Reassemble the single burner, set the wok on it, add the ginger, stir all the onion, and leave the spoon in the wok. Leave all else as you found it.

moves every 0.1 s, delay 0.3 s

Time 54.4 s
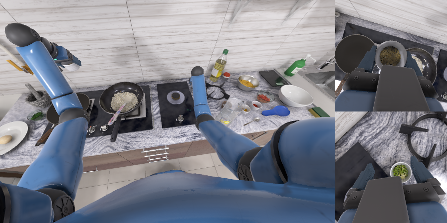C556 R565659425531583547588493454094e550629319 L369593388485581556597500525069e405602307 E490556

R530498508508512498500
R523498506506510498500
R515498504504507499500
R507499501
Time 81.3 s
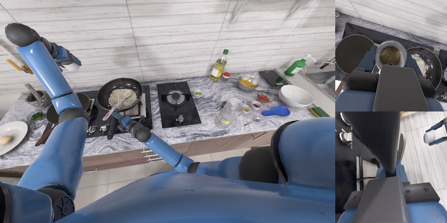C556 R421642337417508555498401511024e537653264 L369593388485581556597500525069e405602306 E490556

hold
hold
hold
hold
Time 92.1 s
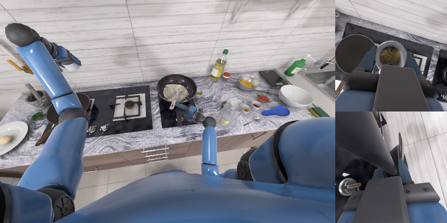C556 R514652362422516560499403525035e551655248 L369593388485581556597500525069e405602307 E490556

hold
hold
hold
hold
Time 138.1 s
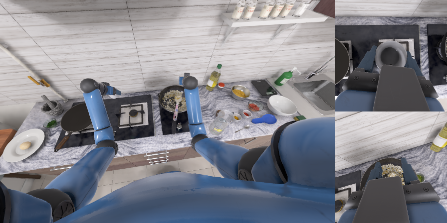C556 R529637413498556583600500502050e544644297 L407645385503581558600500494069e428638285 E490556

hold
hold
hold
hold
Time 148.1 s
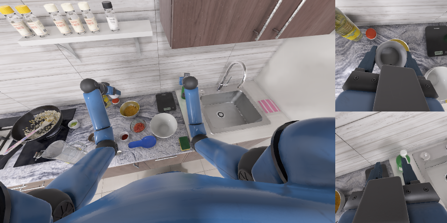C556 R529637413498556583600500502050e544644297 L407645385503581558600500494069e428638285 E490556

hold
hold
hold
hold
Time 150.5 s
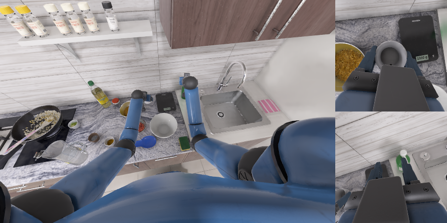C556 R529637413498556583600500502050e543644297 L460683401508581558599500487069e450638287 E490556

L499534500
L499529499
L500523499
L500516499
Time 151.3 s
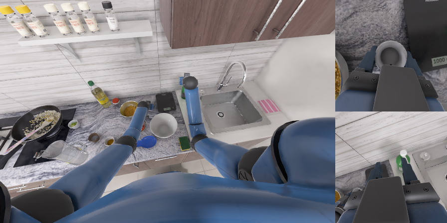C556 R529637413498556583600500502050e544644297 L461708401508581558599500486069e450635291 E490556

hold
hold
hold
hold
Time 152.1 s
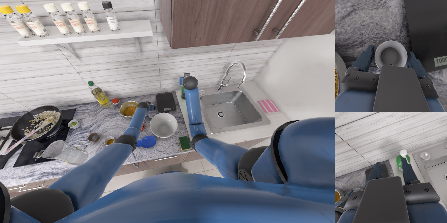C556 R529637413498556583600500502050e544644297 L461708401509581558599500486085e450635292 E490556

hold
hold
hold
hold
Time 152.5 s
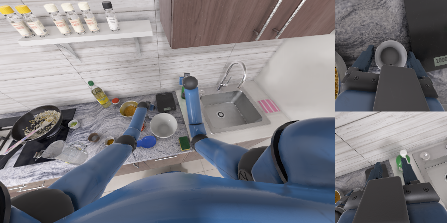C556 R529637413498556583600500502050e544644297 L461708401508581558599500486085e450635291 E490556

L500492500
L500482500
L500473499
L500465499
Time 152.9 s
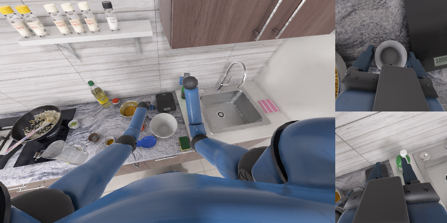C556 R529637413498556583600500502050e544644297 L461707401509581558599500486085e450636291 E490556

L499461499
L497460497
L491462491
L484465483
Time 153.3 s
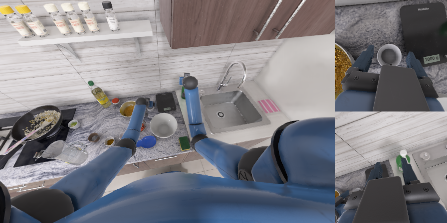C556 R529637413498556583600500502050e544644297 L461692401509581558599500486085e450638287 E490556

L478470475
L474475470
L473478469
L474480471
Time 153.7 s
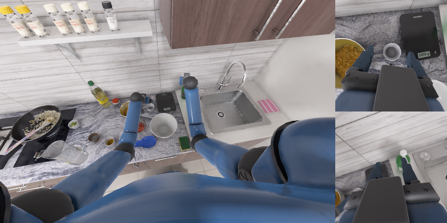C556 R529637413498556583600500502050e544644297 L454677393508581558599500486085e447643280 E490556

L481485478
L487491486
L494496494
L499499498
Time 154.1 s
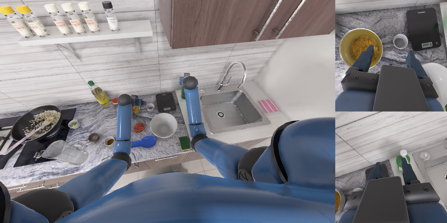C556 R529637414498556583600500502050e544644297 L444668381509581558599500486085e444647272 E490556

L500500500
hold
hold
hold
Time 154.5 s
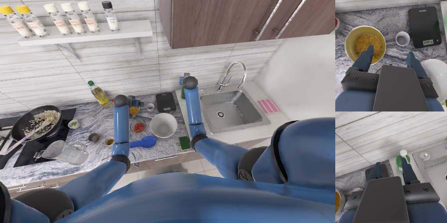C556 R529637413498556583600500502050e544644297 L442667379509581558599500486085e443648271 E490556

hold
hold
hold
hold
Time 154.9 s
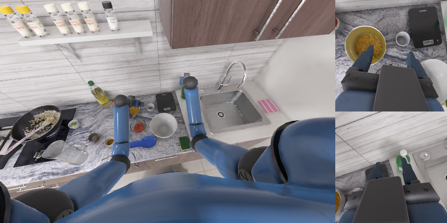C556 R529637413498556583600500502050e544644297 L442667380508581558599500486085e443648271 E490556

hold
hold
hold
hold
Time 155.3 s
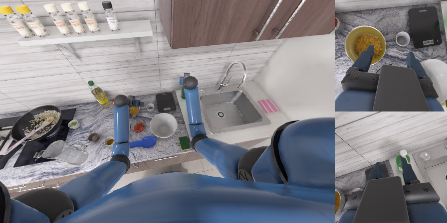C556 R529637413498556583600500502050e544644297 L442667380508581558599500486085e443648271 E490556

hold
hold
hold
hold
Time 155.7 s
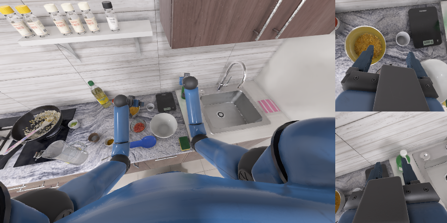C556 R529637413498556583600500502050e544644297 L442667380508581558599500486085e443648271 E490556

hold
hold
hold
hold
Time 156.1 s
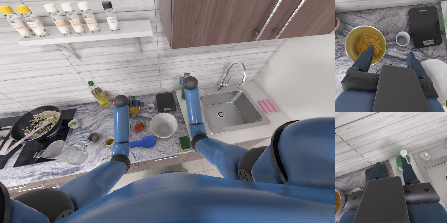C556 R529637413498556583600500502050e544644297 L442667380508581558599500486085e443648271 E490556

hold
hold
hold
hold
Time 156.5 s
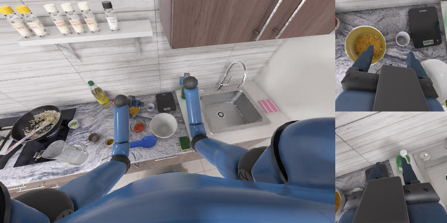C556 R529637413498556583600500502050e544644297 L442667380508581558599500486085e443648271 E490556

hold
hold
hold
hold
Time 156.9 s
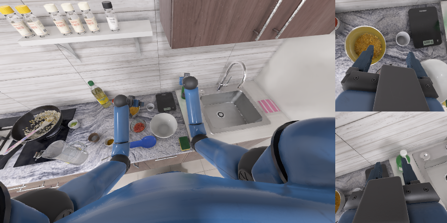C556 R529637413498556583600500502050e544644297 L442667380508581558599500486085e443648271 E490556

hold
hold
hold
hold
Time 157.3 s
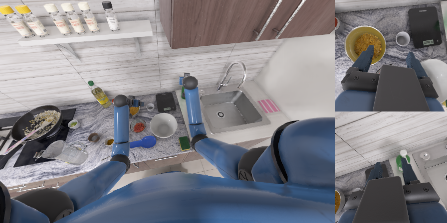C556 R529637413498556583600500502050e544644297 L442667380508581558599500486085e443648271 E490556

hold
hold
hold
hold
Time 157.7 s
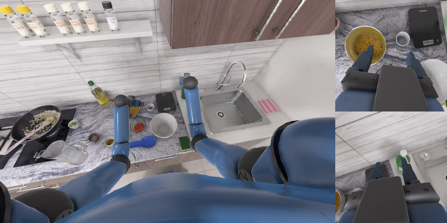C556 R529637413498556583600500502050e544644297 L442667380508581558599500486085e443648271 E490556

hold
hold
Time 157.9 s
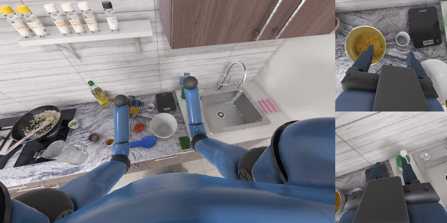C556 R529637413498556583600500502050e544644297 L442667380508581558599500486085e443648271 E490556

hold
hold
hold
hold
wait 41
done
